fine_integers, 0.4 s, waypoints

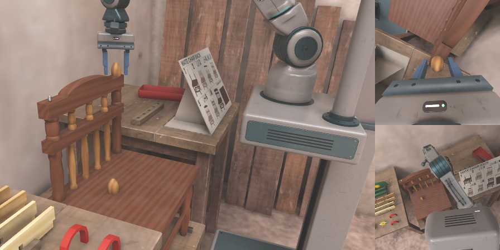R 604 91 1017, 0 0 -100, 85 53 0, 52. Base. Camera 109 996 1255, 24 -90 -38, -96 -29 8
60440,9146,101742,15190,27490,5,5189,0,0,0

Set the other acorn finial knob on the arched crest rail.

60400,9176,103825,15112,27540,-6,5190,-2,4,-1
